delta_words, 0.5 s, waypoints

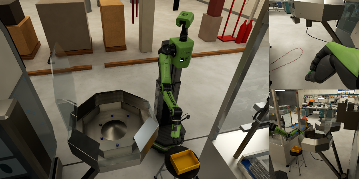R 328 1042 734, 40 89 -23, -55 3 -83, 10, tips 20 22 126, 21 46 120, 5 48 119, -10 42 110. Camera 2072, 0 61 79, 100 0 0

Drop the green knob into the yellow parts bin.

R right 104 down 157 away 63 tipnear 10 ccw 15 tipleft 1 close 10t499508499i500496498m500497498r500500500
